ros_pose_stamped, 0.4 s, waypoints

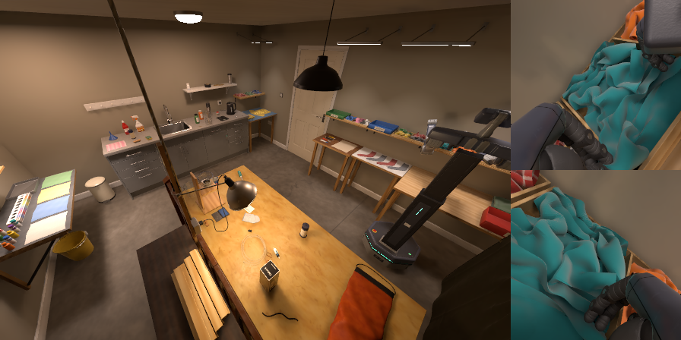R 641 102 398, 2 -1 -100, 100 1 2, 24, tips 15 27 124, 24 66 126, 7 66 125, -10 40 66, -21 39 59. L 609 285 450, 0 0 -100, -94 33 0, 0, tips 15 -40 125, 25 -49 125, 7 -49 126, -10 -43 56, -22 -42 51. Base. Camera -1968 130 1327, 49 63 -60, 79 -62 0
right_pose: {position: {x: 0.6415, y: 0.1017, z: 0.3983}, orientation: {x: 0.705, y: 0.709, z: 0.004, w: 0.012}}
right_gripper: {position: 0.0238}
right_thumb: {thumb_x: 0.0152, thumb_y: 0.0273, thumb_z: 0.1242}
right_index: {index_x: 0.0243, index_y: 0.0664, index_z: 0.1258}
right_middle: {middle_x: 0.0066, middle_y: 0.0658, middle_z: 0.1250}
right_ring: {ring_x: -0.0095, ring_y: 0.0401, ring_z: 0.0660}
right_little: {little_x: -0.0213, little_y: 0.0388, little_z: 0.0594}
left_pose: {position: {x: 0.6091, y: 0.2854, z: 0.4504}, orientation: {x: -0.577, y: 0.817, z: -0.002, w: 0.000}}
left_gripper: {position: 0.0000}
left_thumb: {thumb_x: 0.0149, thumb_y: -0.0402, thumb_z: 0.1251}
left_index: {index_x: 0.0247, index_y: -0.0491, index_z: 0.1254}
left_middle: {middle_x: 0.0065, middle_y: -0.0493, middle_z: 0.1256}
left_ring: {ring_x: -0.0101, ring_y: -0.0434, ring_z: 0.0557}
left_little: {little_x: -0.0218, little_y: -0.0416, little_z: 0.0508}
base: {forward: 0.0000, left: 0.0000, turn_left: 0.000}

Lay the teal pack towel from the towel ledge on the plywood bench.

right_pose: {position: {x: 0.6403, y: 0.1014, z: 0.3953}, orientation: {x: 0.705, y: 0.709, z: 0.004, w: 0.012}}
right_gripper: {position: 0.0175}
right_thumb: {thumb_x: 0.0152, thumb_y: 0.0314, thumb_z: 0.1242}
right_index: {index_x: 0.0233, index_y: 0.0594, index_z: 0.1248}
right_middle: {middle_x: 0.0066, middle_y: 0.0618, middle_z: 0.1250}
right_ring: {ring_x: -0.0096, ring_y: 0.0400, ring_z: 0.0660}
right_little: {little_x: -0.0210, little_y: 0.0386, little_z: 0.0590}
left_pose: {position: {x: 0.6091, y: 0.2855, z: 0.4504}, orientation: {x: -0.577, y: 0.817, z: -0.002, w: 0.000}}
left_thumb: {thumb_x: 0.0212, thumb_y: -0.0855, thumb_z: 0.0966}
left_index: {index_x: 0.0165, index_y: -0.0281, index_z: 0.1136}
left_middle: {middle_x: 0.0037, middle_y: -0.0280, middle_z: 0.1102}
left_ring: {ring_x: -0.0102, ring_y: -0.0437, ring_z: 0.0554}
left_little: {little_x: -0.0213, little_y: -0.0411, little_z: 0.0514}
base: {forward: 0.0001, left: 0.0000, turn_left: 0.000}
